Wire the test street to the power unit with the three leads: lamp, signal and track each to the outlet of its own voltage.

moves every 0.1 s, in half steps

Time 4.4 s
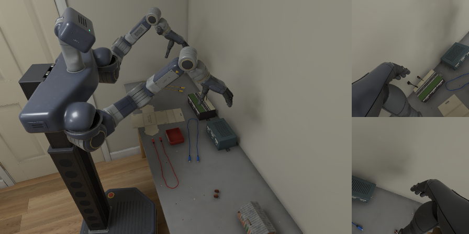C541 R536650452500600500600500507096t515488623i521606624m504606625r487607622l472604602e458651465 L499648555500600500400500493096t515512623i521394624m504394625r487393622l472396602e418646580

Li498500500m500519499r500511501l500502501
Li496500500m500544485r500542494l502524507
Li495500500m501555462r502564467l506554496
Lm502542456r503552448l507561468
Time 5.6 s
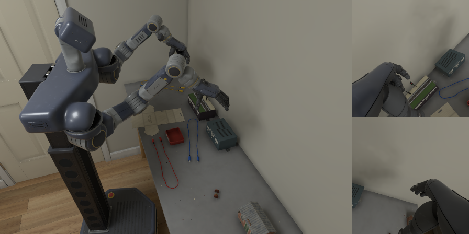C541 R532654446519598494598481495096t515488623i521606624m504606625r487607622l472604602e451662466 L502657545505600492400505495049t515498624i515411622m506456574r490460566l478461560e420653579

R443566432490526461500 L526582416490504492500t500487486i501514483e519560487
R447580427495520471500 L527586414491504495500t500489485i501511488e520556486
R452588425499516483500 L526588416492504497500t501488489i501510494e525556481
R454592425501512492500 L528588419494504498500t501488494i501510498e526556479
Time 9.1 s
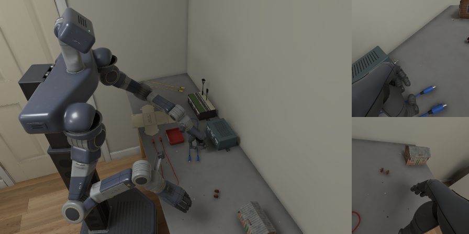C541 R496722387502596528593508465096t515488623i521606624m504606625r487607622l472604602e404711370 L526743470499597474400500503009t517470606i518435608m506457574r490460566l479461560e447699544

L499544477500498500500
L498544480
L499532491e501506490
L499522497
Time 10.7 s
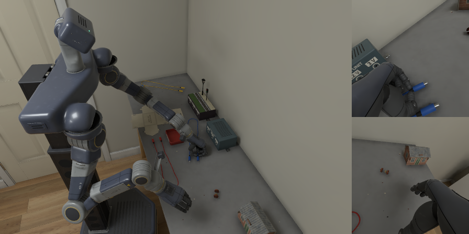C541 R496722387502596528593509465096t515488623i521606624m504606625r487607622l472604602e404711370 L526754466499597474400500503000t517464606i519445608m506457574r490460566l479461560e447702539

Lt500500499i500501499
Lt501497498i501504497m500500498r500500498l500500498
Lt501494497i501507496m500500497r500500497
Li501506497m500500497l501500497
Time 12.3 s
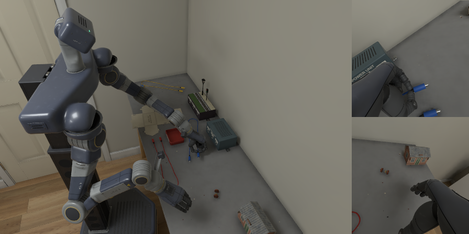C541 R496722387502596528593509465096t515488623i521606624m504606625r487607622l472604602e404711370 L526746467502597475401499489000t518463606i519447608m506456563r490458557l478458551e448702538

L497462508498442506500i501506497e522502465
L499468510497440508500t501492496i502507496m500499500e525502462
L499476510496440507500i502508495e528500461
L499482510496440507500t501490495i501509494
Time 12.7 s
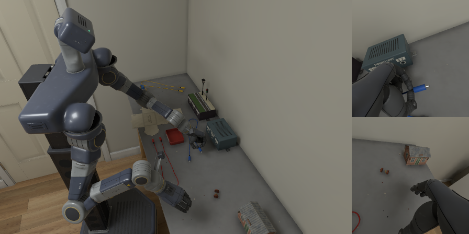C541 R496722387502596528593509465096t515488623i521606624m504606625r487607622l472604602e404711370 L526739469509596474416493447000t517463606i522448608m506455563r490457556l478458551e453703530

L499488510493440508500t501489495i499510494
L499492510491440508500t502493496i497506496
L499496510492442506500t502496498i497503498
L499500510490442503500i499504498m500501501e520494467
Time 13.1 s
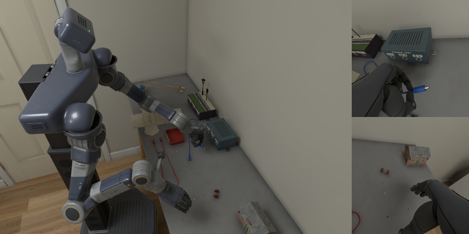C541 R496722387502596528593509465096t515488623i521606624m504606625r487607622l472604602e404711370 L527737471514595474444486418000t516462606i520448608m506455563r490457556l478458551e457703521

L499502510490440503500r500500501l500501501e518492470
L499506510489440502500i501505497e515494469
L497510509489440502500
L497514509489440501500
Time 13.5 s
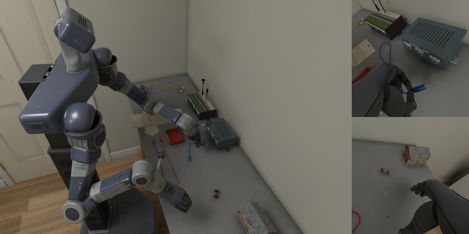C541 R496722387502596528593509465096t515488623i521606624m504606625r487607622l472604602e404711370 L527739473525594475492476403000t516463606i519448608m506456564r490457557l478459552e460702514

L497518508491442501500m500499499r500500499l501499499
L497522508493450502500
L498520506494460500500
L497516503496470499500
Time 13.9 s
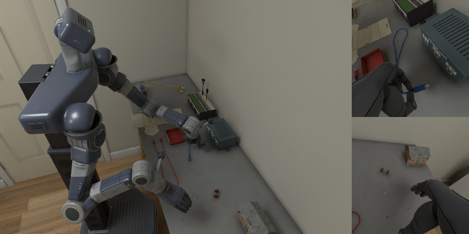C541 R496722387502596528593509465096t515488623i521606624m504606625r487607622l472604602e404711370 L527743475533592481529471409000t516463606i519448608m506455563r490457557l479458551e461702508

L497512503496480499500
L497506501
L497502501500498500500
hold
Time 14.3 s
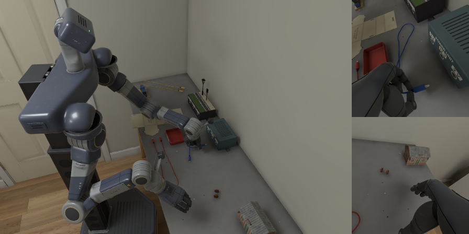C541 R496722387502596528593509465096t515488623i521606624m504606625r487607622l472604602e404711370 L527745475535592483537470412000t516463606i519448608m506455563r490457557l479458551e461702507

hold
L516502508496496505500
L535508514494494513500
L543512517493494515500
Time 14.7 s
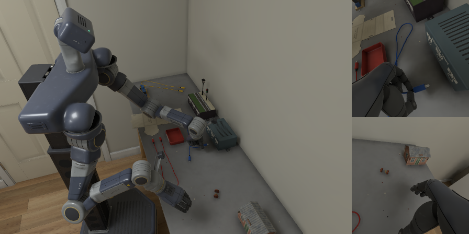C541 R496722387502596528593508465096t515488623i521606624m504606625r487607622l472604602e404711370 L531746476531593482541470414000t516463606i519448608m506455563r490457557l479458551e464699505

L539510515494494513500t502494497i501506497
L533504513
L526500511i501505497
L520498509
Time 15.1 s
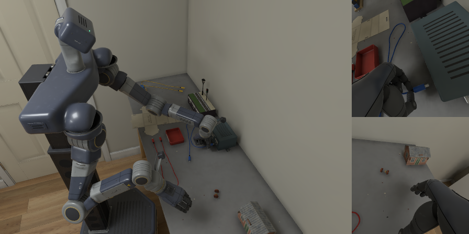C541 R496722387502596528593509465096t515488623i521606624m504606625r487607622l472604602e404711370 L539748479526594480545470416000t517463606i519448608m506455563r490457557l479458551e470693503

L518498510
L516498508
L513498506500498500500
Li501506497
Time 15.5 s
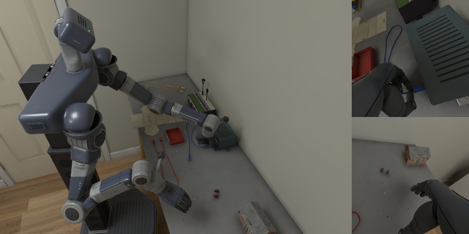C541 R496722387502596528593508465096t515488623i521606624m504606625r487607622l472604602e404711370 L542748480526595480545470416000t516463606i519448608m506455563r490457557l479458551e473690501

Lt502493497i501507496
Lt503492496i502508495
Lt503491496i502509495
Lt503488494i502512493
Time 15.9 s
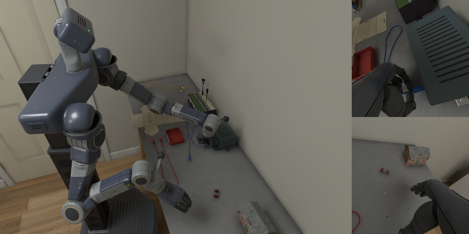C541 R496722387502596528593508465096t515488623i521606624m504606625r487607622l472604602e404711370 L542748480526595480545470416000t516463606i521448608m506455563r490457557l479458551e473690501

L508498503t504481488i502518487m500501501
L509498503t505478485i504520484
L514496503t506477484
L518494504i505521483m500500499
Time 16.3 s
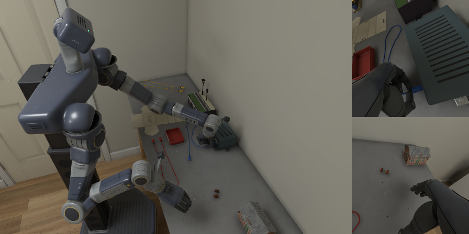C541 R496722387502596528593508465096t515488623i521606624m504606625r487607622l472604602e404711370 L543748480525595480546470416000t514462606i519448608m506456564r490457557l479458551e473688500

L521492505m500499499
L523492506
L517494506
L516494510
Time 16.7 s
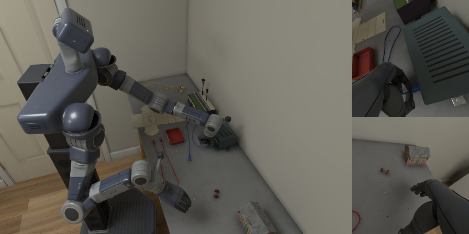C541 R495722387502596528593508465096t515488623i521606624m504606625r487607622l472604602e404711370 L544748480525595480546470416000t514461606i519447608m506455563r490457557l479458551e475686499

R501500503499500502500
hold
hold
hold
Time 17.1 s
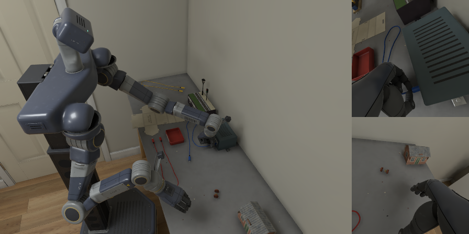C541 R495722387501596528593509464096t515488623i521606624m504606625r487607622l472604602e404711370 L544748480525595480546470416000t514461606i519447608m506455563r490457557l479458551e475687499

L503496503t507476482i506523480r500499499e501500511
L494496500l499500500
L492498499t506483488i504516487m500500502r500501502l500501501
Lt504496497i501501496m500501504r500504504l500501502
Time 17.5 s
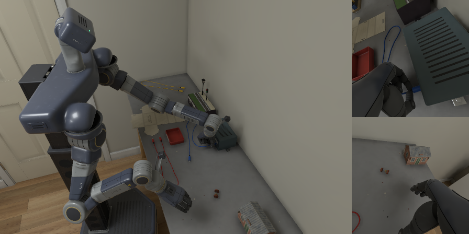C541 R496723387501596528593509465096t515488623i521606624m504606625r487607622l472604602e404711370 L544748480526594480545470416000t515462607i519448608m506455563r490457556l478458551e474688501

Lt503508500i499489499m500503508r500502508l501503506
Lt502510501i498487499m500501509r500501507l501502507
Lt502511502i498487501r500500505
Lt500505500i499495501m500500502
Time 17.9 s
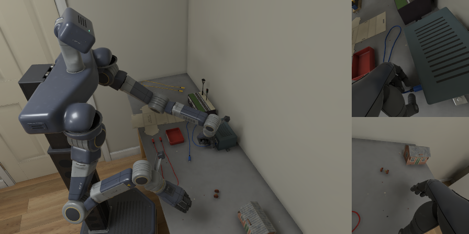C541 R496722387501596528593509465096t515488623i521606624m504606625r487607622l472604602e404711370 L544748480526594480545470416009t517470607i518435607m507457573r490460565l479461558e474688501

Lt500500499i500500501m500500502r500500501l500500501
Li500502500r500500501
hold
L496496501
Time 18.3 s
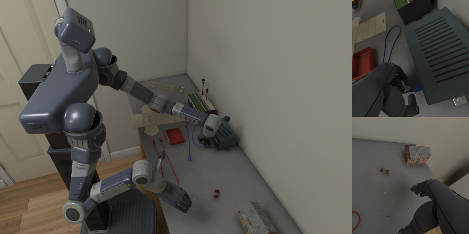C541 R496722387501596528593509465096t515488623i521606624m504606625r487607622l472604602e404711370 L544748480526594480545470416010t517471606i517435608m507457574r490460566l479461559e474688501

hold
hold
hold
L497492501
L497484501
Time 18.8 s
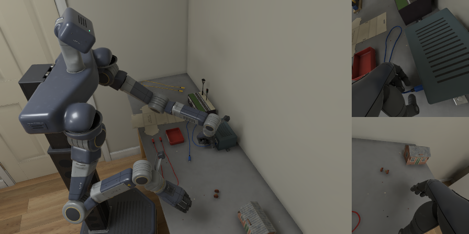C541 R496722387501596528593509465096t515488623i521606624m504606625r487607622l472604602e404711370 L543746480526594480545470416010t517471606i517435608m507457574r490460566l479461559e473689502

L496476501
L492472499500504500500
L484470497502518501500
L475468494504536499500
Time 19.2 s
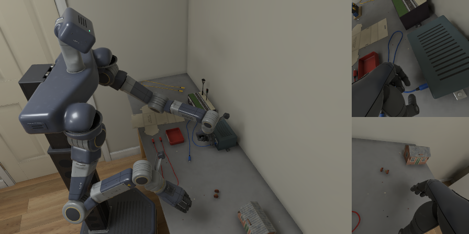C541 R496722387501596528593509465096t515488623i521606624m504606625r487607622l472604602e404711370 L542741479525595479540470413010t517471606i517435608m507457574r490460566l479461559e473690504

L470468490505550497500
L468470489507558498500
L467476491510562497500
L469482492510562497500e480518542
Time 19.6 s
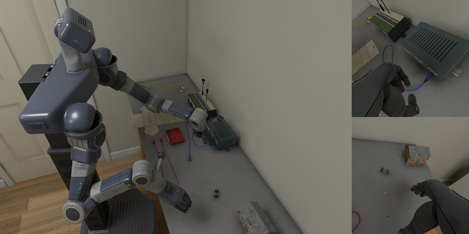C541 R496722387501596528593509465096t515488623i521606624m504606625r487607622l472604602e404711370 L534734477516596476494476403010t517471606i517435608m507457574r490460566l479461559e468696511

L471488492508562496500e479516544
L471494492508562494500e471518543
L471498492507562492500e467520542
L472500495505560491500e462520542
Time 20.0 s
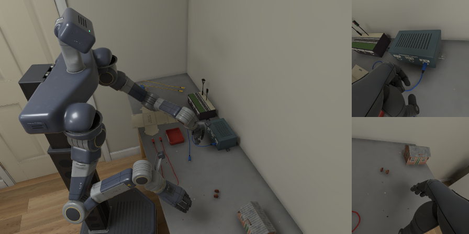C541 R496722387501596528593509465096t515488623i521606624m504606625r487607622l472604602e404711370 L528733474509597475449483416010t517471606i517435608m507457574r490460566l479461559e461700521

L472504495505560491500e458520543
L473506493505562491500e454518543
L473512493503562491500e449518544
L473516493501562490500e443518544
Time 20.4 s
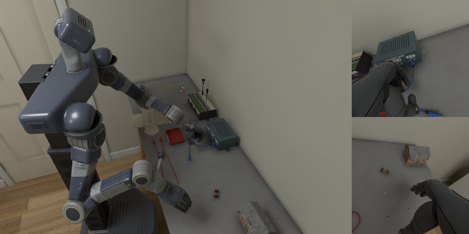C541 R496722387501596528593509465096t515488623i521606624m504606625r487607622l472604602e404711370 L522735473505597476415491448010t517471606i517435608m507457574r490460566l479461559e451704530

L473520493499562489500e440516541
L473524491499562489500e442510540
L475528492501554492500e452504535
L479528495500544494500e467498529
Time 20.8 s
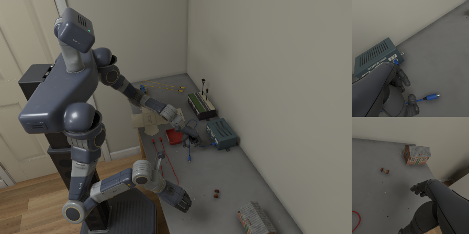C541 R496722387501596528593509465096t515488623i521606624m504606625r487607622l472604602e404711370 L516741471501597475401498489010t517471606i517435608m507457574r490460566l479461559e439706539

L485526495499532496500e478496522
L491520497499520497500e489496515
L494510500499510497500
L496502501
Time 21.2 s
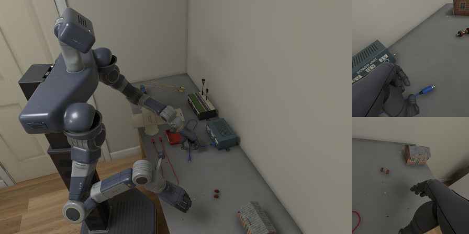C541 R496722387501596528593509465096t515488623i521606624m504606625r487607622l472604602e404711370 L515744470500597474400500503010t517471606i517435608m507457574r490460566l479461559e436706542

hold
hold
L500522487
L501544479500498500500
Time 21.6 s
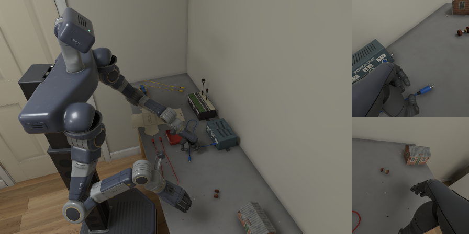C541 R496722387501596528593509465096t515488623i521606624m504606625r487607622l472604602e404711370 L515748468500597474400500502010t517471606i517435608m507457574r490460566l479461559e435706541

L499546483
L499534491500498500500
L499522497
L497514501
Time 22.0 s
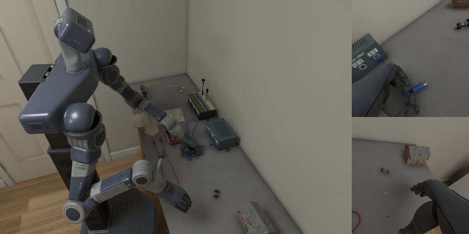C541 R496722387501596528593509465096t515488623i521606624m504606625r487607622l472604602e404711370 L515754466500597474400500501010t518471606i518435607m507457574r490460566l479461559e434708538

L497508501
Lt500501500
Lt500499500i500503499m500500499r500500499
Lt500496499i501505498m500500497r500500497l501500497
Lt500495499i501506498
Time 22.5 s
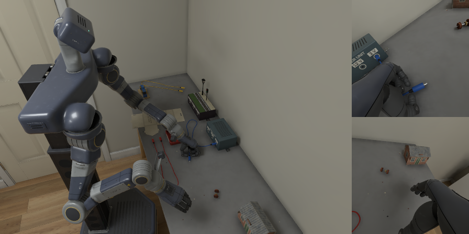C541 R496722387501596528593509465096t515488623i521606624m504606625r487607622l472604602e404711370 L515755466500597474400500501008t518470605i518437606m507457573r490460565l479461559e434709538

Lt500495499m500500497r500500497
Lt500496500i500503500m500500497r500500497l501499497
Lt500497500i500502500m500500497
Lt500497500i500503500m500500497r500500497
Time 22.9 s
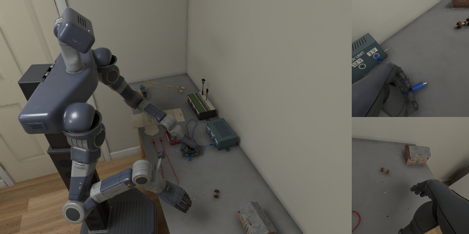C541 R496722387501596528593509465096t515488623i521606624m504606625r487607622l472604602e404711370 L515755466500597474400500501000t518465604i519442605m507457569r490460561l479460555e434709537

Lt500497500m500500497r500500497l500500498
Lt500497500i500503500m500500497l500500498
Lt500497500m500500497r500499497l500500498
Lt500498501m500500499r500499499l500500499
